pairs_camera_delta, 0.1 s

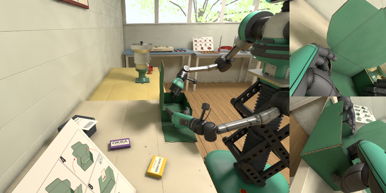R 181 9 1058, -52 84 15, -4 15 -99, 3, tips 14 38 123, 23 56 124, 7 57 126, -11 44 57, -22 42 51. L 165 65 842, 2 -34 94, 100 -1 -3, 60, tips 16 5 124, 15 -96 126, 6 -43 74, -10 -40 67, -22 -39 60. Base. Camera 470, -1 -92 -40

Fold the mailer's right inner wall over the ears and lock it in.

R: position x=-2 y=+0 z=+0 rotation rx=-6.5 ry=+0.0 rz=+0.3 grip=-3 thumb thumb_x=+4 thumb_y=+31 thumb_z=-16 index index_x=-1 index_y=-7 index_z=-3 middle middle_x=-3 middle_y=-20 middle_z=-12 ring ring_x=+0 ring_y=-1 ring_z=-1 little little_x=+0 little_y=+0 little_z=+0 | L: position x=+1 y=+9 z=+4 rotation rx=-0.2 ry=+0.1 rz=-0.2 grip=+2 thumb thumb_x=-13 thumb_y=+1 thumb_z=-2 index index_x=-4 index_y=-1 index_z=-1 middle middle_x=+0 middle_y=+0 middle_z=+0 ring ring_x=+0 ring_y=+0 ring_z=+0 little little_x=+1 little_y=+0 little_z=+0 | base forward=+0 left=+0 turn_left=+0.0
